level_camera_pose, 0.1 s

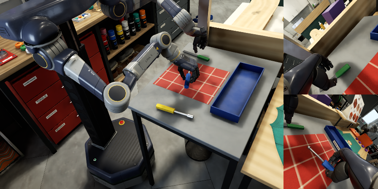R 134 630 761, 0 100 0, 100 0 -9, 17, tips 16 32 124, 21 65 125, 4 62 125, -12 59 121, -28 60 109. L 234 632 999, 0 100 0, -79 0 -62, 34, tips 15 -23 124, 21 -72 125, 4 -71 125, -12 -72 122, -28 -74 109. Base. Camera 691, -9 68 73, 99 13 0
R533658440500600500600500491017t500500500i500500500m500500500r500500500l500500500 L558658500500600500421500438034t500500500i500500500m500500500r500500500l500500500 B500500500

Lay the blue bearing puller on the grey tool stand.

R537658445500600500595500469002t499526490i500485495m500492497r500496499 Li500501500m500501500
